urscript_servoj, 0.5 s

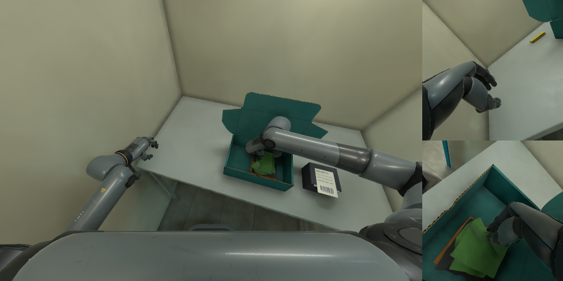R joints 35 68 -61 116 69 -60 -21, 457 -222 60, -10 -36 -93, 26 89 -37, 0, tips 16 36 124, 24 50 125, 6 49 125, -14 43 56. L joints -27 38 -9 131 23 -36 9, 462 272 122, 34 -10 -94, -90 27 -35, 29, tips 17 -24 123, 26 -70 124, 6 -70 124, -15 -70 121. Torso joints 754. Base. Head 0 54. Camera 123 0 679, 58 0 -81, 0 -100 0
servoj([0.6152, 1.1834, -1.0733, 2.0180, 1.2070, -1.0454, -0.3628]) # right
rq_move(255) # right
set_thumb([0.016, 0.036, 0.124]) # right
set_index([0.024, 0.050, 0.125]) # right
set_middle([0.006, 0.049, 0.125]) # right
set_ring([-0.014, 0.043, 0.056]) # right
servoj([-0.4739, 0.6647, -0.1505, 2.2821, 0.4006, -0.6293, 0.1577]) # left
rq_move(177) # left
set_thumb([0.017, -0.024, 0.123]) # left
set_index([0.026, -0.070, 0.124]) # left
set_middle([0.006, -0.070, 0.124]) # left
set_ring([-0.015, -0.070, 0.121]) # left
set_torso([0.754])
set_base([0.000, 0.000, 0.0000])
set_head([0.0013, 0.9487])

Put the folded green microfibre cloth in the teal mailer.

servoj([0.6022, 1.1896, -1.0766, 2.0126, 1.2029, -1.0302, -0.3746]) # right
set_thumb([0.019, 0.058, 0.117]) # right
set_index([0.023, 0.038, 0.120]) # right
set_middle([0.006, 0.039, 0.119]) # right
set_ring([-0.013, 0.042, 0.057]) # right
rq_move(176) # left
set_base([0.000, 0.000, -0.0004])
